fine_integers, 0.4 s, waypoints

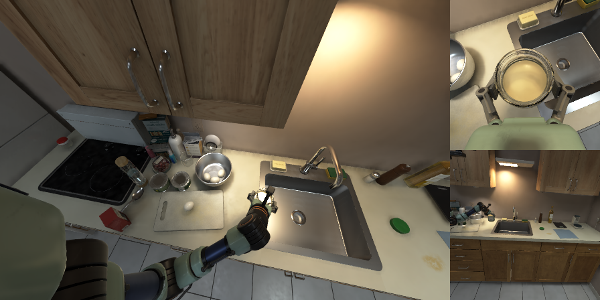R 312 328 187, 25 70 -67, 94 -34 0, 83. Base. Camera 187 74 825, -10 60 -79, 99 16 0
31193,32788,18697,-20561,-14464,-9052,8293,0,0,0

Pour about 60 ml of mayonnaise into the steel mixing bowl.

31258,32788,18890,-20544,-14466,-9061,5797,-8472,-8,1
